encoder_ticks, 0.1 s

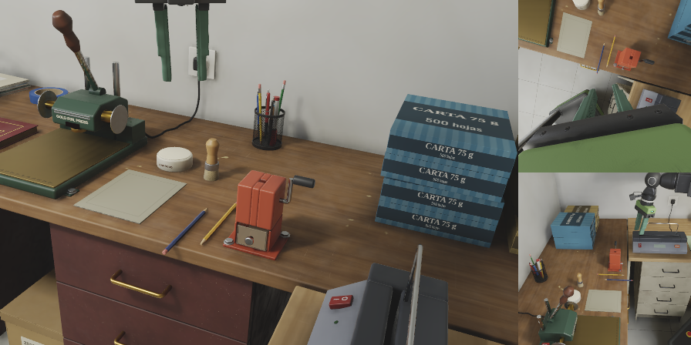R joints -30 32 3 -81 136, 554 310 330, 10 13 -99, 96 -29 6, 36. Torso joints 863. Camera 349 -336 496, 42 81 -42, 90 -42 8
1706,32,2087,1124,3598,36,863

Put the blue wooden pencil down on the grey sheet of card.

1677,16,2095,1146,3852,36,862
